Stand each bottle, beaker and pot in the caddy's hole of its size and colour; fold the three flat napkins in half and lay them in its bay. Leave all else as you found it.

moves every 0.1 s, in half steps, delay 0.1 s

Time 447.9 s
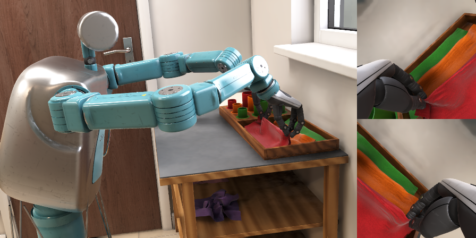C516 R572593519500600500599500515000t512545622i522552624m503556625e493554468 L565593566500600500401500485000t514455625i523446625m504448626e491551617

R512510503 L514512501
R512510503502502500500 L514510503
R512510501 L516510503
R512510501500500500500 L516510503
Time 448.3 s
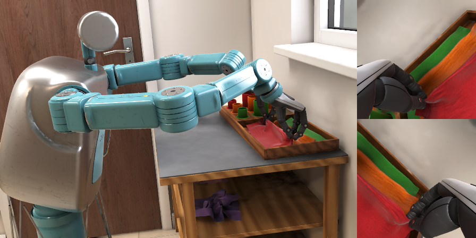C516 R574595520500600501599500514000t512545622i522552624m503556625e494555470 L568595567500600500401500485000t514455625i523446625m504448626e491552615

R512510501 L514510501
R510510503 L514508503
R510508501 L514508503
R508506501 L510508501
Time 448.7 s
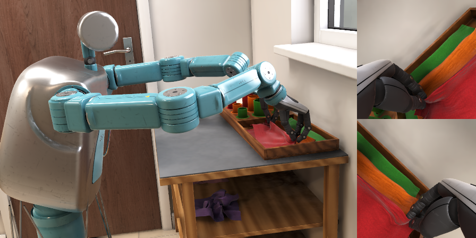C516 R577597520500600500599500514000t512545622i522552624m503556625e495556472 L571597567500600500401500485000t514455625i523446625m504448626e491553612

R504504502 L506504499
R502502500 L504502500
hold
R500500500
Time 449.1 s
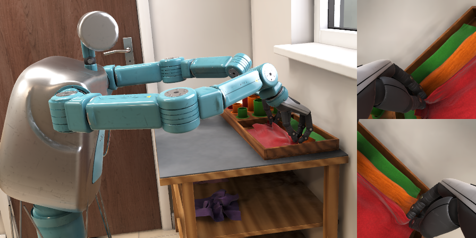C516 R578598520500600500599500514000t512545622i522552624m503556625e495556473 L572598567500600500401500485000t514455625i523446625m504448626e491554611

hold
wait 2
R498496498 L498496500
R496492498 L494492501
R492486499 L488486497
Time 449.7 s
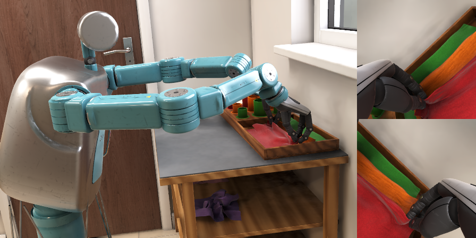C516 R577597520500600500599500514000t512545622i522552624m503556625e495556472 L572597567501600500401501485000t514455625i523446625m504448626e491553611

R488482497 L482482498
R486478495 L480478496500502502500
R484476497 L480476496
R484476497 L480476498
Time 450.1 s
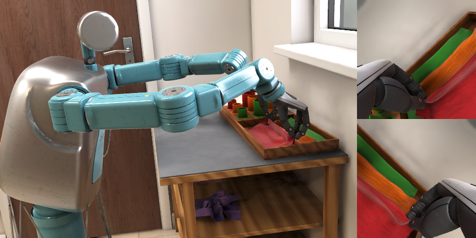C516 R574593519500600500599500514000t512545622i522552624m503556625e494554469 L568593566500600500401500486000t514455625i523446625m504448626e491551615

R484476497 L480476496
R484476497 L480476496
R484476495 L480476498
R484474497 L482476498
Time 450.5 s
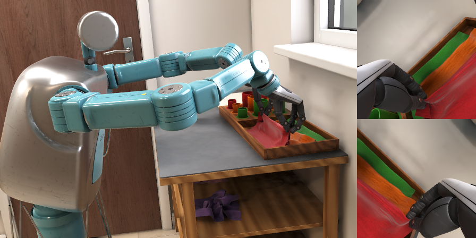C516 R571588519500600500599500514000t512545622i522552624m503556625e493552467 L563587566500600500401500486000t514455625i523446625m504448626e491549618

R484474497e493480491 L482476498e497480510
R484476497 L482476498
R482476498 L480474498
R482478498 L480476498
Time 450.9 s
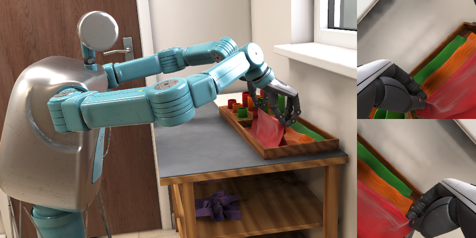C516 R567582518500600500599500514000t512545622i522552624m503556625e491549464 L559582565500600500401500486000t514455625i523446625m504448626e490545620

R482478498 L480476496
R482476498 L478478496
R482478496 L478480496
R480484498 L476484498
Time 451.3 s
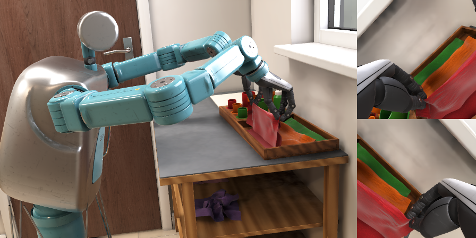C516 R563577518500600500599500514000t512545622i522552624m503556625e490547462 L554578564500600500401500486000t514455625i523446625m504448626e490542621

R478490498 L474488496
R476494496 L472492497
R476496496 L474496496
R482498498 L480500498
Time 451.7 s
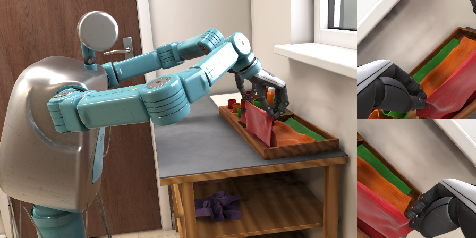C516 R558576517500600500599500514000t512545622i522552624m503556625e488546459 L549576564500600500401500486000t514455625i523446625m504448626e489541624

R490500499 L488500497
R496500500 L494500499
R498500500
hold
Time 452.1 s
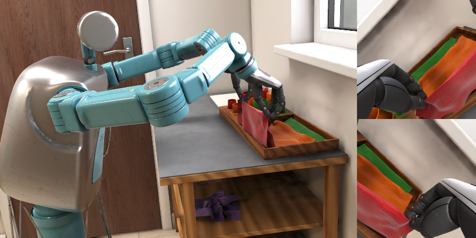C516 R557576517500600500599500514000t512545622i522552624m503556625e488546458 L547576563500600500401500486000t514455625i523446625m504448626e489541624

hold
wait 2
R500502500 L502504500
R502506500 L502506500
R504510500 L504512500
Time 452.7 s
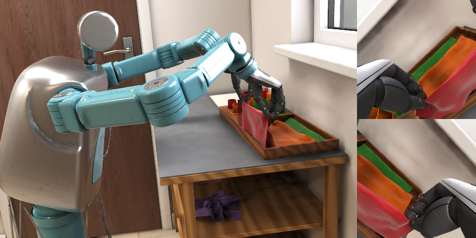C516 R557576517500600500599500514000t512545622i522552624m503556625e488547458 L547576563500600500401500486000t514455625i523446625m504448626e489542624

R506514501 L506516499
R508516501 L510518501
R510518501 L510516501
R510516501 L512516501e500502500
